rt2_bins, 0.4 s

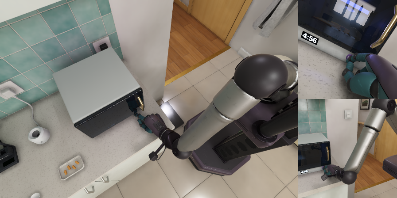R 255 514 -14, 46 22 -86, 88 -3 47, 0, tips 33 78 94, 29 108 122, 5 40 64, -10 38 59, -22 38 55. Camera 29 600 714, 40 -22 -89, -54 -84 -3

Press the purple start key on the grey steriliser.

0 81 116 144 128 128 128 255 128 128 128 128 129 128 128 128 128 128 128 128 128 128 128
